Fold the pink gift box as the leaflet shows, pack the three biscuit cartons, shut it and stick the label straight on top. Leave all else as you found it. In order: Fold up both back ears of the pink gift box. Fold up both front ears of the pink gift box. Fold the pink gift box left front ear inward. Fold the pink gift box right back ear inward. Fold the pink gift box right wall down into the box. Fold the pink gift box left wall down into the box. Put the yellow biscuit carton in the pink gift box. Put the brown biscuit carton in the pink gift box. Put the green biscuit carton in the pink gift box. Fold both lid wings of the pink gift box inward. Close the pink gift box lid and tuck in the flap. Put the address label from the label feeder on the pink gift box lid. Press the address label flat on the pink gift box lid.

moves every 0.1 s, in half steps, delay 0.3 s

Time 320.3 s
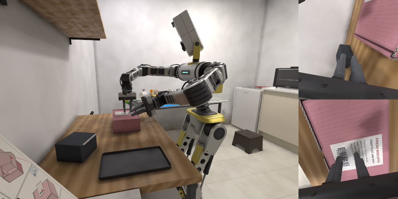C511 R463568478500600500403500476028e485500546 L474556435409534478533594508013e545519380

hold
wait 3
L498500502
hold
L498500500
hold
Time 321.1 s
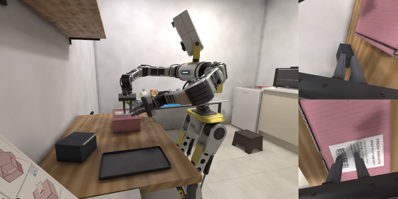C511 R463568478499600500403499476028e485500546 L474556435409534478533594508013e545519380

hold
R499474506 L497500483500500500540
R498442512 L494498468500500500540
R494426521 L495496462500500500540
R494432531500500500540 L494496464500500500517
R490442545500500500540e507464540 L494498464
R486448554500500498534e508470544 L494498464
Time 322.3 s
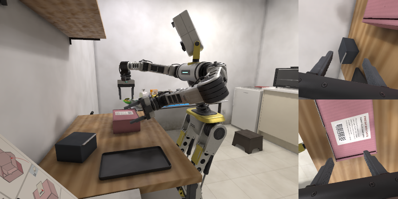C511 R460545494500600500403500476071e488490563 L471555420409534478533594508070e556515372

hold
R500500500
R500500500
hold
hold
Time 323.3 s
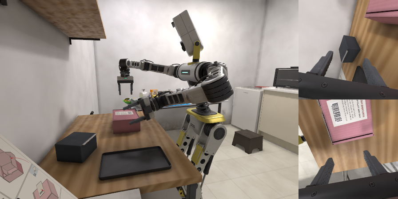C511 R457542505500600500403500476071e490489570 L471554419409534478533594508070e557515372

hold
hold
hold
hold
hold
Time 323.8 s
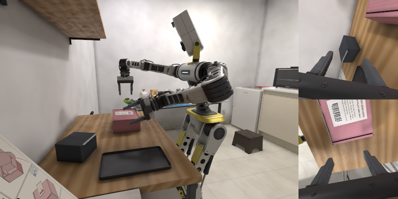C511 R457542505500600500403500476071e490489570 L471555419409534478533594508070e557515372

done
